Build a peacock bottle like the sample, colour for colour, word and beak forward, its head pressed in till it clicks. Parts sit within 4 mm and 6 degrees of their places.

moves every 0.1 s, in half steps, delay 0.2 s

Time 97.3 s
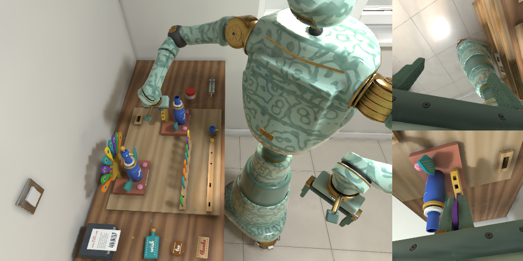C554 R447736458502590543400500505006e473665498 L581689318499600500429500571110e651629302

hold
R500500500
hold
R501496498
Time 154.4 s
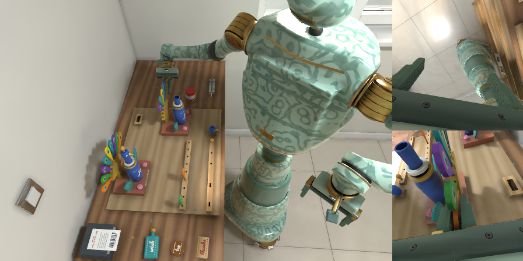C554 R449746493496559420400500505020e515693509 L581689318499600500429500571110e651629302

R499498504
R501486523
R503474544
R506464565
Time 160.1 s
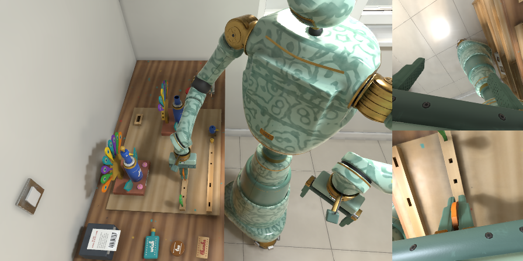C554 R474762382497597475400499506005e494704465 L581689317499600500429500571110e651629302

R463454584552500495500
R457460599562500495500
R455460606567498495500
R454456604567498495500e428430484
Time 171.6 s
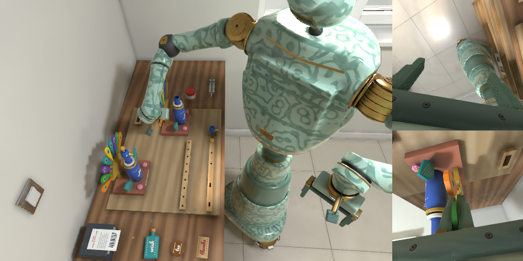C554 R447741454503579561400500505006e464665481 L581689318499600500429500571110e651629302

R500500500
hold
hold
R501496498
R500480483
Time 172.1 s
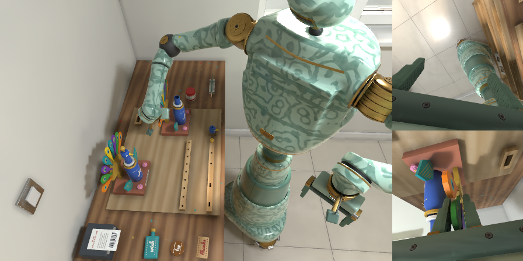C554 R446741454503579561400500505020e465665482 L581689318499600500429500571110e651629302

R498464464
R496448446
R498436440499504502500
R515434457497516505500
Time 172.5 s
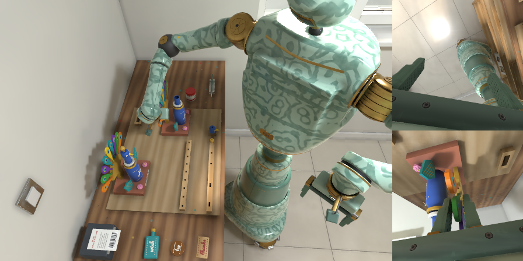C554 R446736448503579561400500505020e462663477 L581689318499600500429500571110e651629302

R541440480493530507500
R573466504489542509500
R599494523488550511505
R610520528488556511500
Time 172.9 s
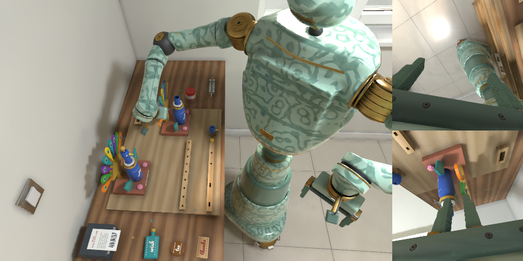C554 R452722440508583556402496521020e461655479 L581689317499600500429500571110e651629302

R606538526488558511506
R597556522486556512500
R587570519485556511507
R582578519485554511500
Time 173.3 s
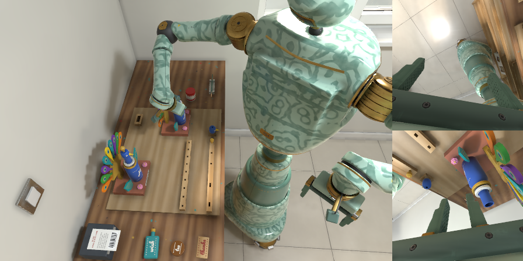C554 R475728446520589541420491559030e465654492 L581689318499600500429500571110e651629302

R581580517485554511507
R579578516485554511500
R576578517485552514505
R572578516485550514500
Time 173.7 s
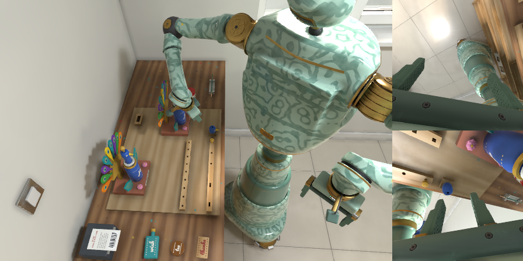C554 R493745450525594522451493587044e470656499 L581689318499600500429500571110e651629302

R564574513486544510500
R540560509491526506500
R517544504496510502500
R503524502
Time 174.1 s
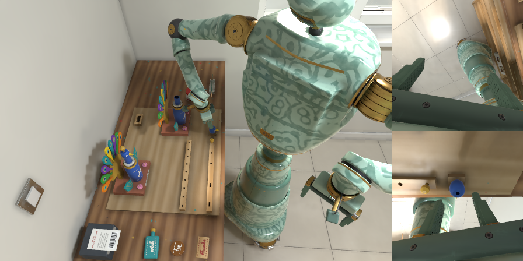C554 R508761453521598505484499599049e474663501 L581689318499600500429500571110e651629302

hold
hold
hold
R500516500
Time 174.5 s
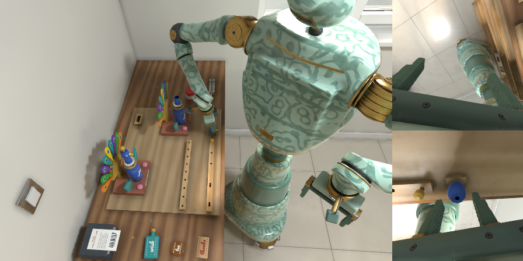C554 R509765453521598503486500599049e474664501 L581689318499600500429500571110e651629302

R500530500
R500536500
R499536502
R500524500498498499500
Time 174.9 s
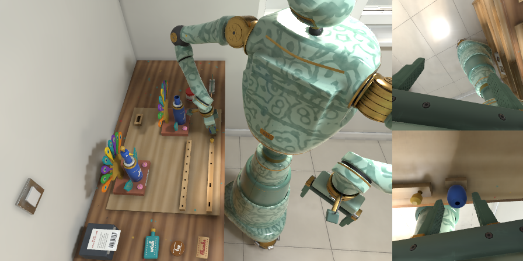C554 R508772453521598503486500599049e475668499 L581689318499600500429500571110e651629302

R500510500
hold
R502500501
R502500501500500500471
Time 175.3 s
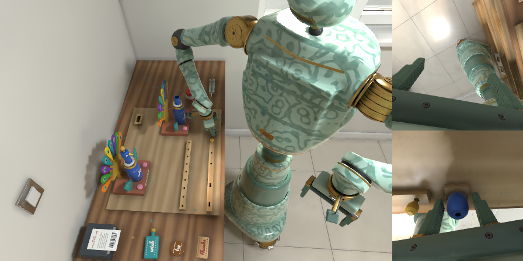C554 R508775453521598503485500599049e475670498 L581689318499600500429500571110e651629302

hold
hold
hold
R500496500
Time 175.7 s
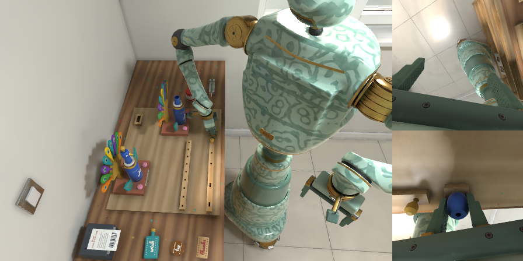C554 R509775454521598503485500599032e475670498 L581689318499600500429500571110e651629302

R500480500
R499458502
R492434504
R483414507
R470406511
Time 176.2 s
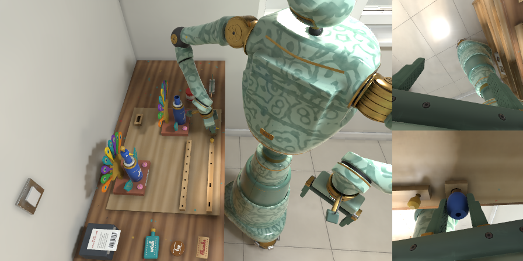C554 R508768454521598503485500599032e474664501 L581689318499600500429500571110e651629302

R461408517
R447416524502500501500
R436424528
R427432532
